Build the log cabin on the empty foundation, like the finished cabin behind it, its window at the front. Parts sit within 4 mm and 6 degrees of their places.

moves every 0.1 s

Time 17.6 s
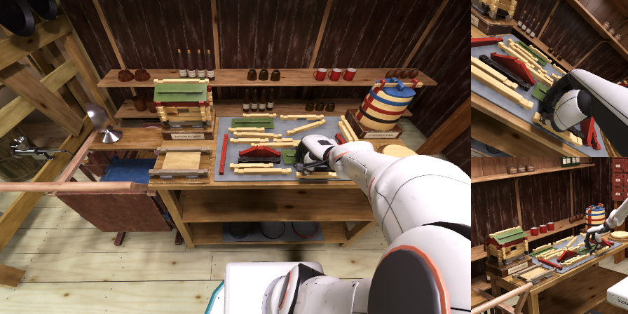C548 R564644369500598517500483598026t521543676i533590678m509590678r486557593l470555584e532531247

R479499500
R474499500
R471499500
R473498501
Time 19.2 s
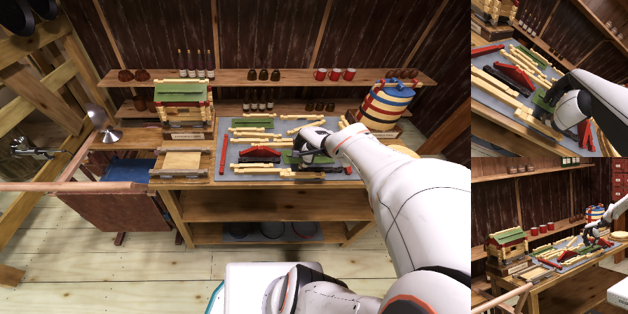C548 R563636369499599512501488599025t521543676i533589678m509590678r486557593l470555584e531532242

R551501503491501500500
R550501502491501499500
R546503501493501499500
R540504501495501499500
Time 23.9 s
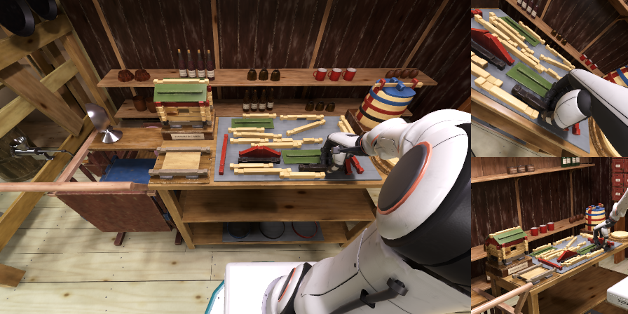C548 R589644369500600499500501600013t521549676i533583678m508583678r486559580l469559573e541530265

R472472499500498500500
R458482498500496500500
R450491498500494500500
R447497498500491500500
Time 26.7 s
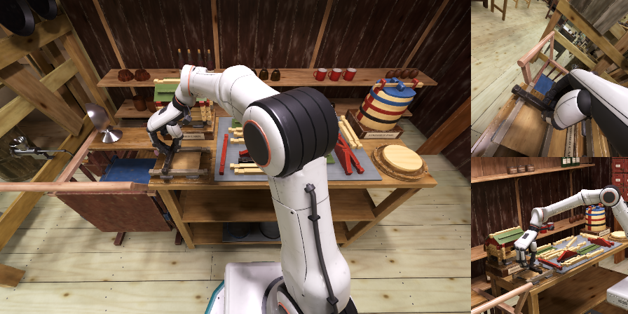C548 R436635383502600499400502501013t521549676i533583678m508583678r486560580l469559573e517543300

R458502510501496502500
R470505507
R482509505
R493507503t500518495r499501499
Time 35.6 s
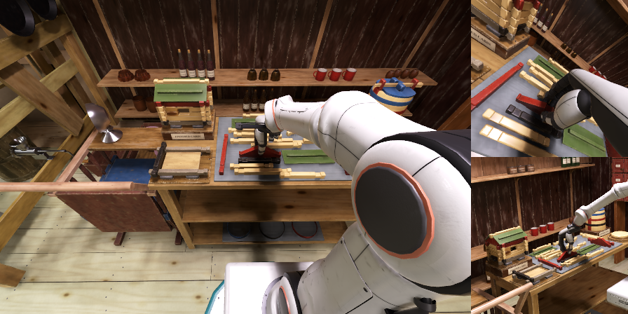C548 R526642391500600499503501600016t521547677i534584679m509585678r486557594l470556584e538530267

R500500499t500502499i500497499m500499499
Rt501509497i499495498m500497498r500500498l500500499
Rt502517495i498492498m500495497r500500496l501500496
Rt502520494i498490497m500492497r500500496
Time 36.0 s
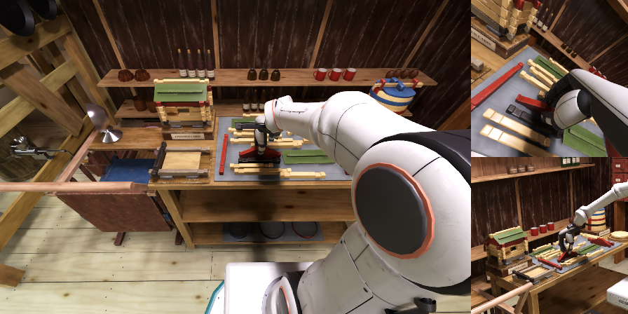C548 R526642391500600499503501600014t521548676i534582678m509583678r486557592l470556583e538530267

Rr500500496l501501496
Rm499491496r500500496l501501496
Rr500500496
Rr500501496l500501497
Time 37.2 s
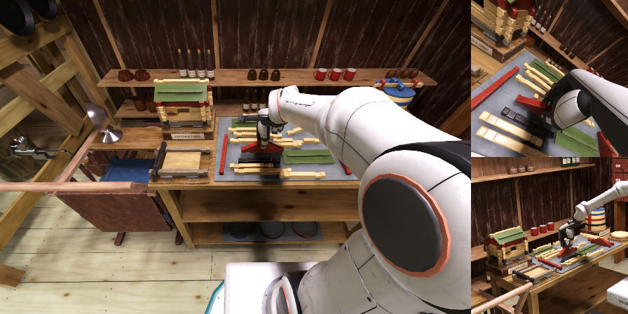C548 R529634392500600499503501600013t521548676i534582678m509583678r486560580l469559573e538530264

R539486518m500492497r499502499
R545496520499501500500
R547499521
R547500521
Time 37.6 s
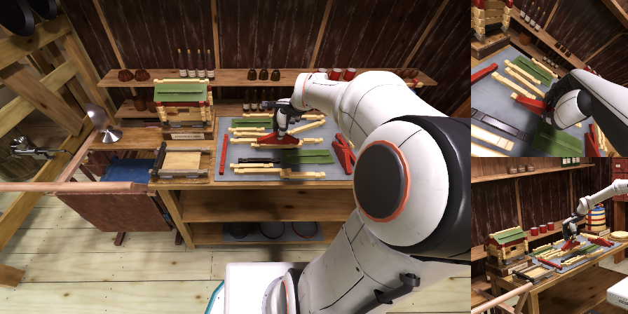C548 R547630401500600498503502600013t521548676i534582678m509583678r485561580l469560572e540531272

R547500520501502499500
R546501520
R546501520
R547500520
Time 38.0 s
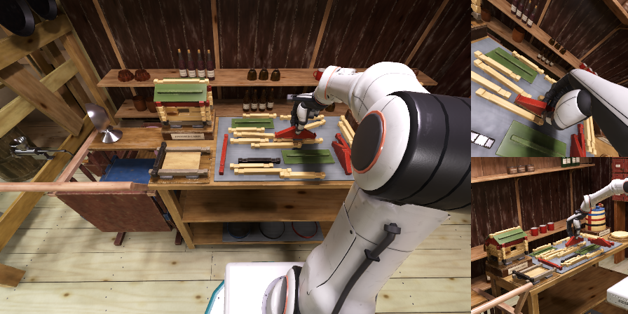C548 R568631410500600498504502600013t521548676i534582678m509583678r485561580l469560572e545533283

R547500520501501500500
R543501519
R540502517501501499500
R531505513
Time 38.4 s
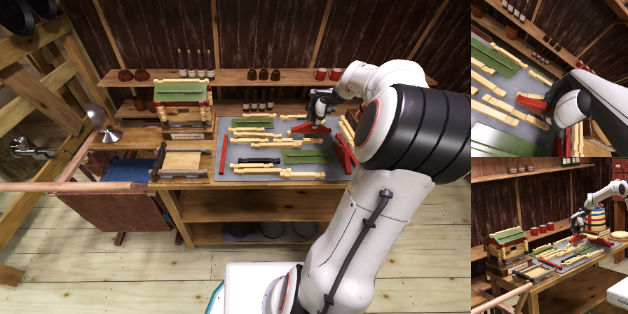C548 R587632418499600498505502600013t521548676i534582678m509583678r485561580l469560572e552538294

R520508508501501499500
R510508504
hold
hold
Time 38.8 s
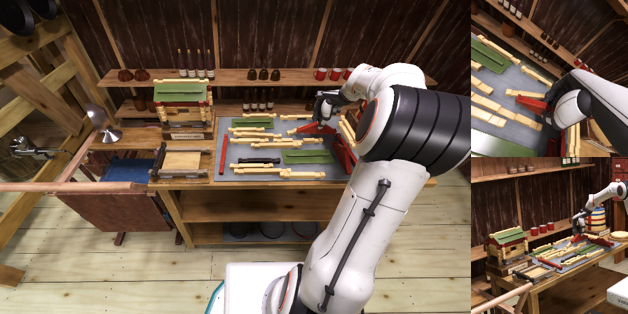C548 R593635421499600499506501600013t521548676i534582678m509583678r485561580l469560572e555541298

hold
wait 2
R499499499
hold
R499499499
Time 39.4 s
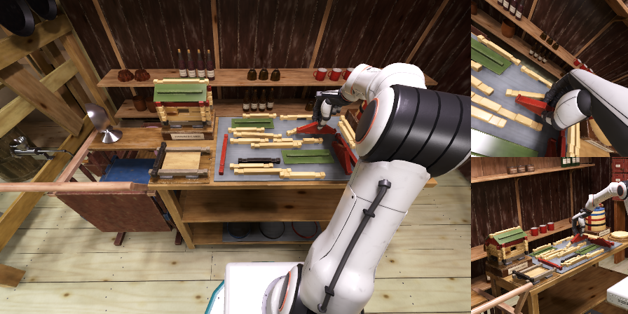C548 R592635421500600499506501600013t521548676i534582678m509583678r485561580l469560572e555540298

hold
Rt503519494
hold
R500502499
R500506500501499499500
R500508500
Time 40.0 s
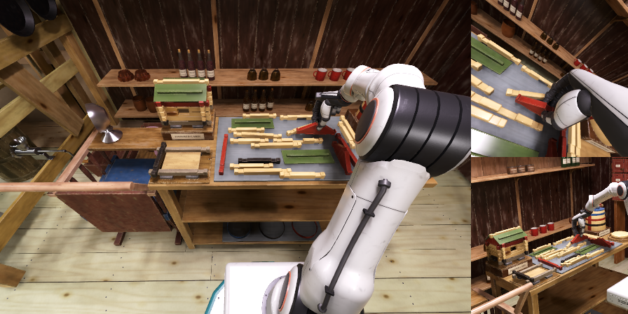C548 R592636421500600499506501600013t521549676i534582678m509583678r485561580l469560572e555541298

R500508499
R500508499
R500508499
R500507499
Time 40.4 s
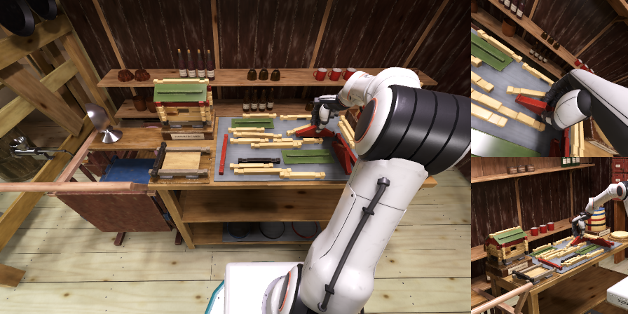C548 R592640421501600500505500600013t521549676i534582678m509583678r485561580l469560572e555541299

R500505499
R500503499
hold
hold
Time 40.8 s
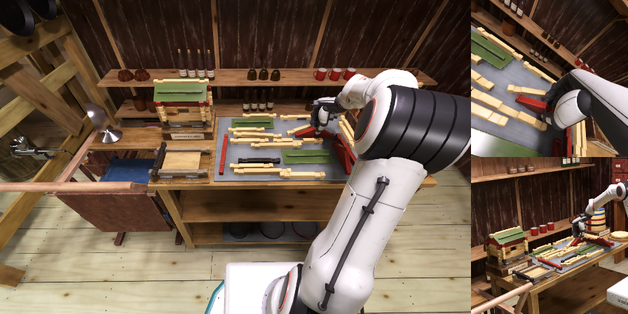C548 R592642421501600500505500600013t521549676i534582678m509583678r485561580l469560572e556541299

Rt503514496i499493498m499493497
Rt501505499i500498499m500498499
Rt500499500i500501500m500501500
Ri500501500
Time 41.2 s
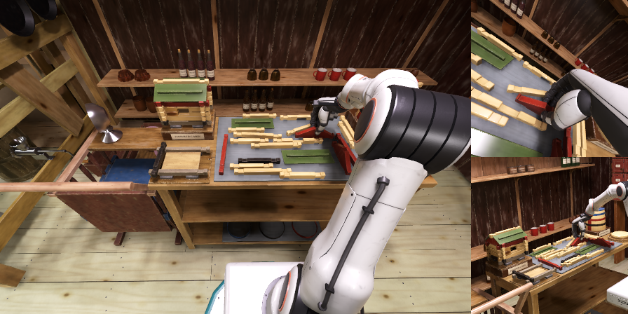C548 R592642421501600500505500600016t522547677i534584678m509584678r485561580l469560572e556541299

Rt500498500i499501500m500502500
Rt500498500i500502500m500502500
Rt500495500i500507500m500506500r500499502l500499502
Rr500500505l500500504
Rt500498500i500504500r500497508l500499505
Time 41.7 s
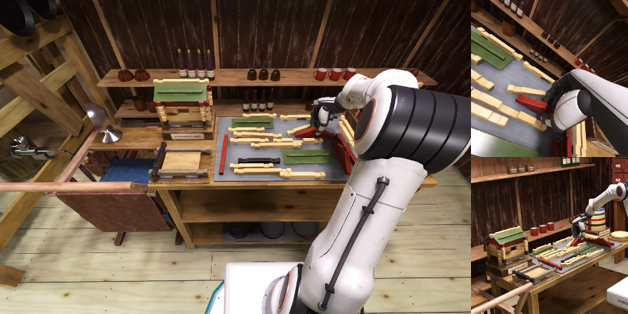C548 R592642421501600500505500600026t521542677i534590678m509590678r485560582l468559574e556541299

R500497499t500502500i500499500m500499500r500499504l502497508
R500488499r501496506
R497479498r500498507l501499503
R486475492r500498505l500500503
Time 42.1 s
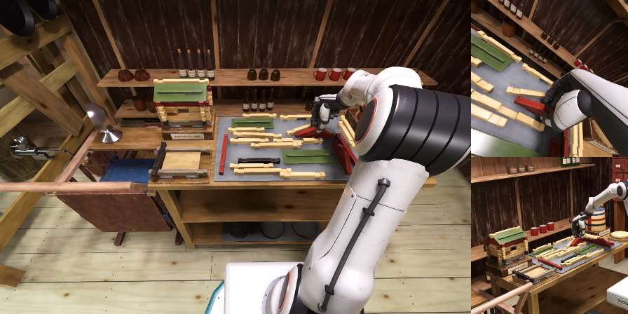C548 R592638421501600500505500600024t521544677i534589678m509589678r486557590l470556582e555540298

R474478484r500500503
R463486479r500501501
R457496476l501499501
R453502474499499501500
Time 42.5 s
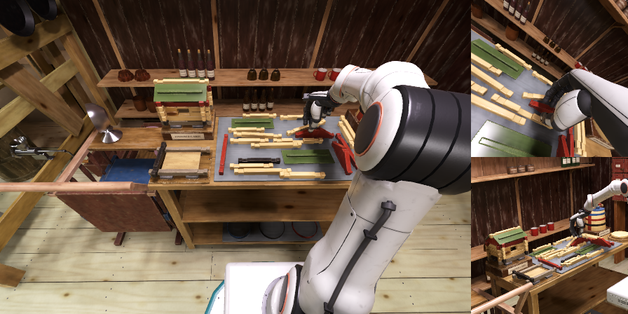C548 R577632413501600500506500600023t521544677i534589678m509589678r486557593l469556584e547535287

R454503474499498501500
R455503474
R454503474499498501500
R455502475
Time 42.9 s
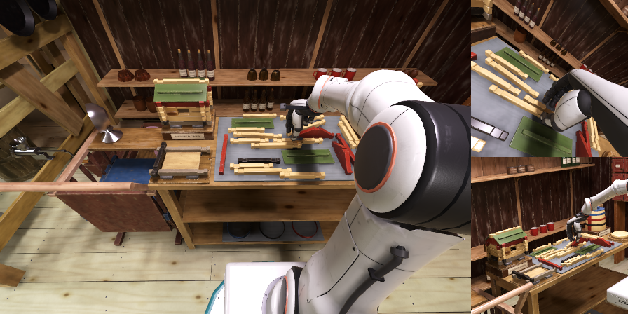C548 R557633402501600500503500600023t521544677i534589678m509589678r486557594l470555585e541531275

R454503474499498501500
R453503474
R454503474
R458504476499499501500
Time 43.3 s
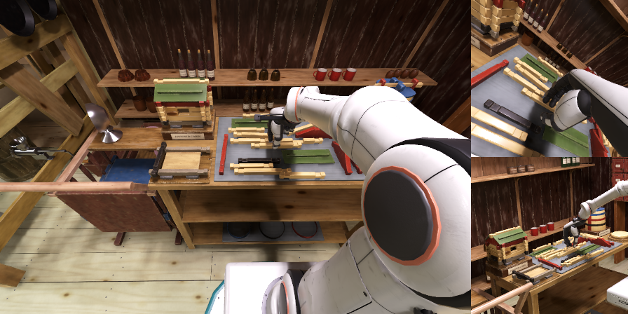C548 R537635391501600500502500600023t521544677i534589678m509589678r486557594l470555585e538530263

R464505480
R474508486
R484509491
R493506495
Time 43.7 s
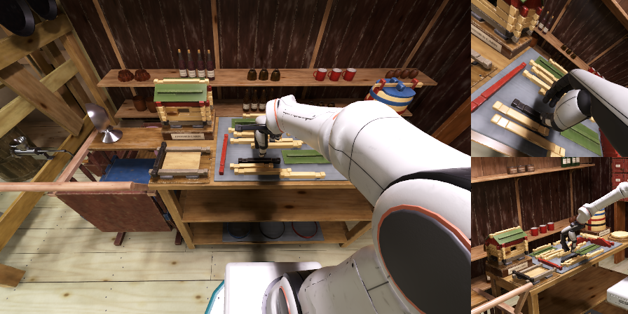C548 R525638384501600500501500600023t521544677i534589678m509589678r486557594l470555585e538530258

R497502498500499501500
hold
hold
R501499500
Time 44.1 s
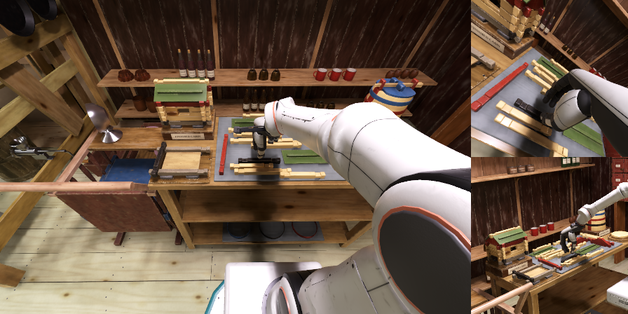C548 R524639384500600500500500600023t521544677i534589678m509589678r486557594l470555585e538530258

hold
R501502500
R501507500499501500500
R502511500
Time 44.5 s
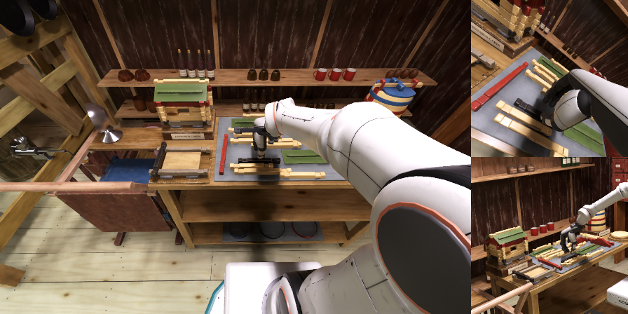C548 R525640384500600499501501600023t521544677i534589678m509589678r486557594l470555585e538530259

R501512500
R501510500
R500508500
R500505502
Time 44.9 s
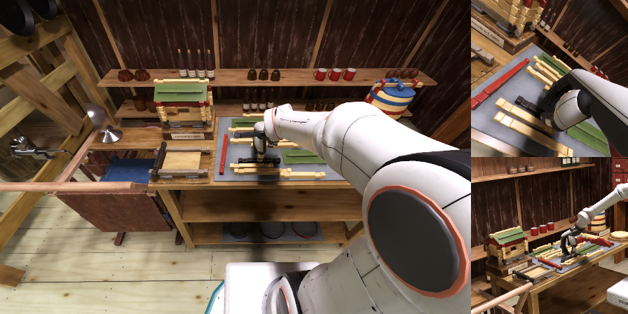C548 R525645384500600498501502600023t521544677i534589678m509589678r486557594l470555585e538530262

R500502506
R501500510
R501499512
R501499510
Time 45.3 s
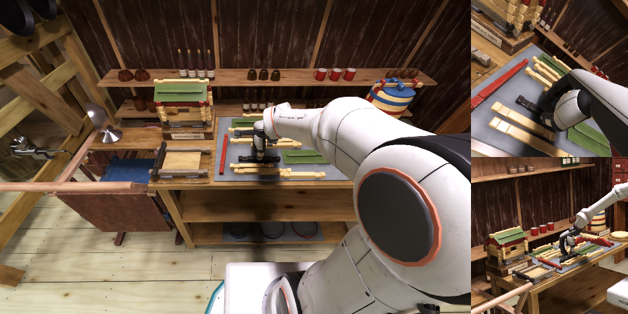C548 R525646388500600498501502600023t521544677i534589678m509589678r486557594l470555585e538530266

R500499505
hold
hold
hold
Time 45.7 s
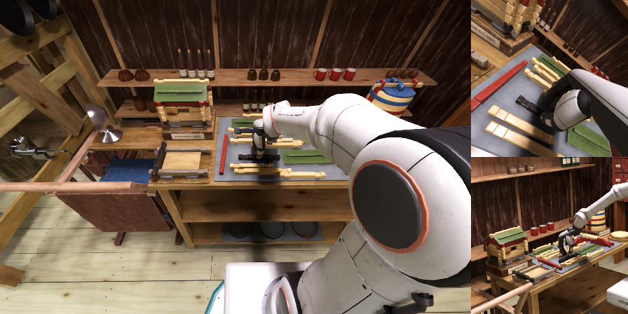C548 R525646390500600499501501600023t521544677i534589678m509589678r486557594l470555585e537530268

hold
hold
R502500500
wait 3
R501498500m500501500
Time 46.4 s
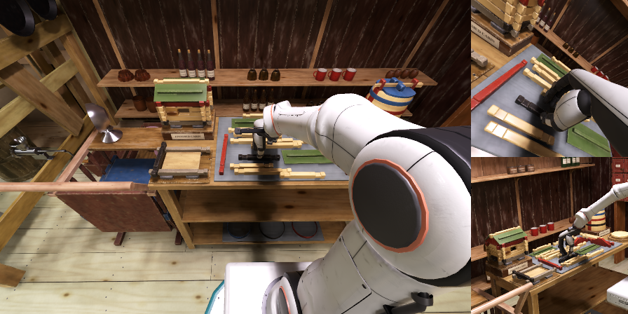C548 R525646390500600499501501600023t521544677i534589678m509589678r486557594l470555585e538530268

R502496499t500499500
R502497494500501500500
R500500489501502500500
R500504491
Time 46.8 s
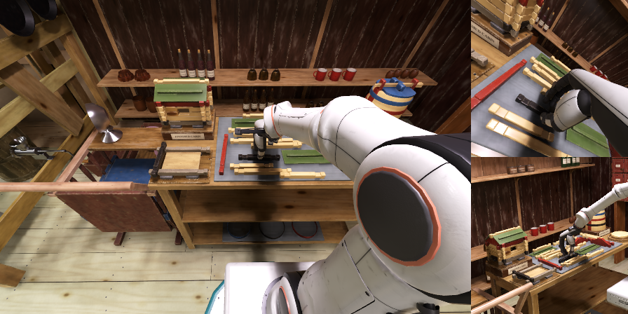C548 R526645388500600499502501600025t521543677i534589678m509590678r486557594l470555585e538530265

R500507497
R500510500
R500510500
hold
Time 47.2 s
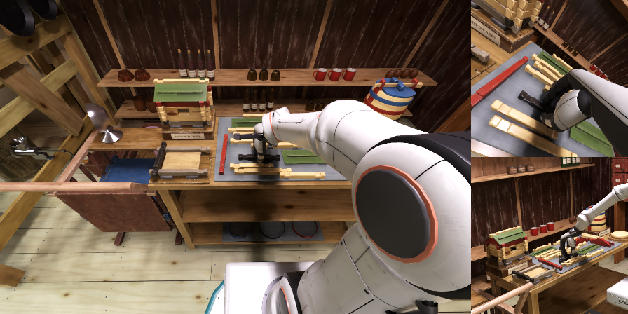C548 R525649387500600499503501600025t521543677i534589678m509590678r486557594l470555585e538530267

hold
R501499499
Rt500505500i500494500m500494500
hold
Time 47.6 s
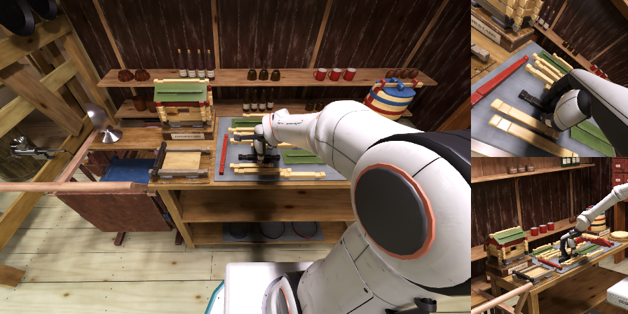C548 R526649387500600499503501600023t521544677i534588678m509588678r486557594l470555585e538530267

Rt500505500i500493500m500494500
Rt500502500i499493500m500494500
Rt500504499i499497499m500498499
Rt501512496i499495497m499496497r500500497l500501497
